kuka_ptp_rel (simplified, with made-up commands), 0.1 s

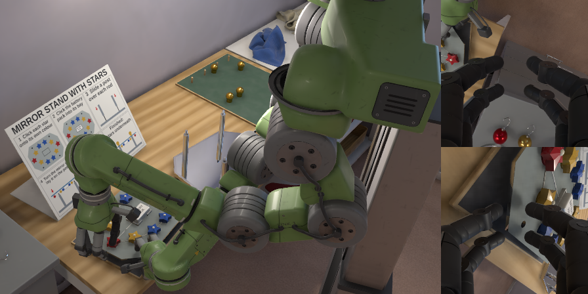R joints -61 20 25 14 105 101 -84, 413 49 43, 47 -58 -67, 42 -52 74, 23, tips 18 -19 147, 18 20 147, -18 19 147, -18 -20 147. L joints 5 -32 86 59 119 148 25, 443 229 271, 0 0 -100, 0 100 0, 24, tips 18 20 147, 18 -20 146, -18 -20 147, -18 20 146. Torso joints 825. Base. Camera 70 890 1172, 16 -76 -64, -96 -27 8

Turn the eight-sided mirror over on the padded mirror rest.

R: PTP_REL {A1 0.70, A2 -1.34, A3 1.25, A4 0.42, A5 -0.17, A6 -0.25, A7 -0.55}
R: GRIP(23.5)
